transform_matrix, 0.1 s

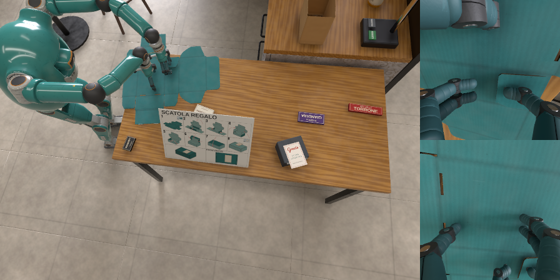R 555 -50 18, 0 1 -100, -13 99 1, 102, tips 0 -60 145, 12 59 147, -12 59 147. L 650 13 15, 17 -19 -97, 4 98 -18, 40, tips 0 29 129, 12 -28 130, -12 -28 130. Base. Camera 942 -913 1364, -6 34 -94, 100 -5 -8
right matrix: -0.991 -0.133 -0.004 0.555 -0.133 0.991 0.007 -0.050 0.003 0.007 -1.000 0.018; gripper: 0.102; thumb: 0.000 -0.060 0.145; index: 0.012 0.059 0.147; middle: -0.012 0.059 0.147
left matrix: -0.985 0.041 0.170 0.650 0.008 0.982 -0.188 0.013 -0.175 -0.183 -0.967 0.015; gripper: 0.040; thumb: 0.000 0.029 0.129; index: 0.012 -0.028 0.130; middle: -0.012 -0.028 0.130
base: 0.000 0.000 0.000

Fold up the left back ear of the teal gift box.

right matrix: -0.991 -0.132 -0.014 0.555 -0.132 0.991 -0.005 -0.052 0.014 -0.003 -1.000 0.003; gripper: 0.087; thumb: 0.000 -0.052 0.146; index: 0.012 0.053 0.148; middle: -0.012 0.055 0.148
left matrix: -0.985 0.041 0.165 0.651 0.008 0.981 -0.194 0.014 -0.170 -0.190 -0.967 0.016; gripper: 0.039; index: 0.012 -0.028 0.131
